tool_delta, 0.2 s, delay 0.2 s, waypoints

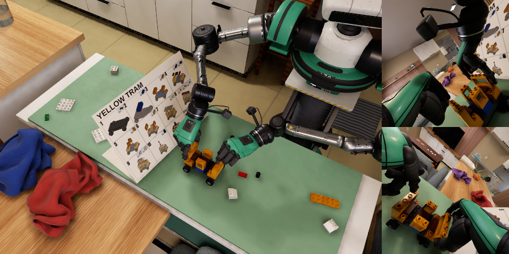R 0 924 624, 1 100 -1, -53 0 -85, 40, tips 16 7 125, 16 79 125, 6 45 63, -10 43 56, -22 42 51. L 96 887 556, -55 79 -27, 70 61 37, 0, tips 21 -44 80, 17 -48 124, 6 -44 74, -10 -40 66, -22 -39 59. Base. Camera 1017, 0 78 62, 100 0 0

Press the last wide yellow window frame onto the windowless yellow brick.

R500503505500500501484t501525497i502478495m500500500r500500500l501500500 L500500500499499500501t500500500i500500500m501500500r500500501l500500500 B500500500
